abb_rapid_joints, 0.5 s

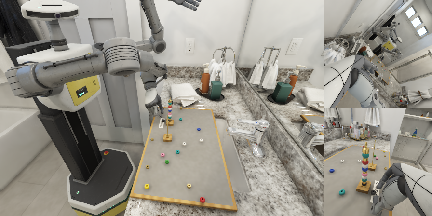R joints 107 17 -100 91 -94 103 10, 539 9 42, 42 -3 -90, -1 -100 3, 9, tips 17 33 122, 18 69 124, 7 47 81, -11 43 72. L joints 74 57 -2 119 68 -99 136, 610 230 551, 50 -85 -19, -77 -53 35, 104, tips 9 10 133, 25 -112 135, 7 -113 135, -11 -113 131. Torso joints 677. Base. Camera 717 -609 512, -23 80 -55, 97 26 -2
T_ROB_R: MoveAbsJ [106.7,16.7,-99.8,91.3,-94.0,103.2,10.4], vmax, fine, tool0;
T_ROB_R: g_MoveTo 8.6;
T_ROB_R: Set_thumb [16.8,33.0,122.2];
T_ROB_R: Set_index [18.1,68.9,123.8];
T_ROB_R: Set_middle [6.9,46.7,80.5];
T_ROB_R: Set_ring [-10.6,43.4,71.5];
T_ROB_L: MoveAbsJ [74.0,56.8,-2.3,118.5,67.7,-99.0,136.3], vmax, fine, tool0;
T_ROB_L: g_MoveTo 103.7;
T_ROB_L: Set_thumb [8.8,9.9,133.1];
T_ROB_L: Set_index [24.9,-112.5,134.8];
T_ROB_L: Set_middle [6.5,-112.5,135.3];
T_ROB_L: Set_ring [-11.4,-113.3,131.3];
Set_torso [677.2];
Set_base [0.0,0.0,0.0];

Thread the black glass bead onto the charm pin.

T_ROB_R: MoveAbsJ [106.6,16.9,-99.8,91.4,-94.2,103.1,10.2], vmax, fine, tool0;
T_ROB_R: g_MoveTo 8.5;
T_ROB_R: Set_thumb [16.0,32.9,122.1];
T_ROB_R: Set_index [17.7,68.4,123.9];
T_ROB_R: Set_middle [6.9,46.7,80.6];
T_ROB_R: Set_ring [-10.6,43.0,71.9];
T_ROB_L: MoveAbsJ [74.2,56.8,-2.4,118.7,67.7,-99.1,136.5], vmax, fine, tool0;
